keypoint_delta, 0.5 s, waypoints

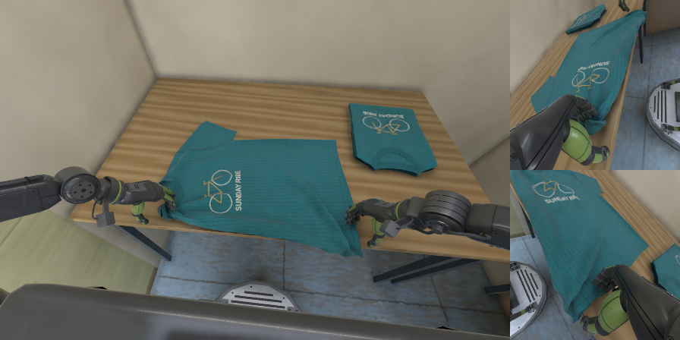R 292 574 200, -3 96 -27, -37 24 90, 60, tips 15 9 124, 21 84 125, 4 84 125, -12 85 122, -28 87 109. L -284 577 255, -2 99 -15, -78 -11 -62, 60, tips 15 -9 124, 21 -84 125, 4 -84 125, -12 -85 122, -28 -87 109. Base. Head 6 54. Camera 627, 0 81 58, 100 0 0

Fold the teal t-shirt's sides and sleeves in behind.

R502497501500501500501500501t500500500i500500500m500500500r500500500l500501500 L498497500496501500502501507t500500500i500500500m501499500r500500500l500500500 B500500500
